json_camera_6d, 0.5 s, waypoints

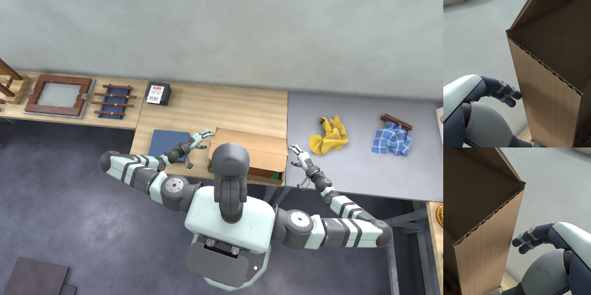R 333 38 1302, -42 -21 88, -20 -93 -32, 66, tips 13 0 105, 20 78 105, 6 79 105, -8 33 56. L -66 -33 1354, 66 -1 75, -43 81 39, 64, tips 12 -2 105, 19 -79 105, 5 -78 105, -8 -34 56. Base. Camera 1397, -4 -38 -92
{"right": {"position": [0.333, 0.038, 1.302], "rotation": [-0.885, 0.307, -0.351, -0.196, -0.928, -0.316], "gripper": 0.066, "thumb": [0.013, 0.000, 0.105], "index": [0.020, 0.078, 0.105], "middle": [0.006, 0.079, 0.105], "ring": [-0.008, 0.033, 0.056]}, "left": {"position": [-0.066, -0.033, 1.354], "rotation": [0.614, 0.585, -0.530, -0.433, 0.811, 0.394], "gripper": 0.064, "thumb": [0.012, -0.002, 0.105], "index": [0.019, -0.079, 0.105], "middle": [0.005, -0.078, 0.105], "ring": [-0.008, -0.034, 0.056]}, "base": [0.000, 0.000, 0.000]}

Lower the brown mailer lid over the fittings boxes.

{"right": {"position": [0.345, 0.033, 1.285], "rotation": [-0.884, 0.306, -0.352, -0.196, -0.929, -0.315], "gripper": 0.066, "thumb": [0.013, 0.000, 0.105], "index": [0.020, 0.078, 0.105], "middle": [0.006, 0.079, 0.105], "ring": [-0.008, 0.033, 0.055]}, "left": {"position": [-0.079, -0.043, 1.339], "rotation": [0.612, 0.586, -0.531, -0.433, 0.810, 0.395], "gripper": 0.066, "thumb": [0.012, 0.000, 0.105], "index": [0.019, -0.079, 0.105], "middle": [0.005, -0.079, 0.105], "ring": [-0.008, -0.034, 0.056]}, "base": [0.000, 0.000, 0.000]}
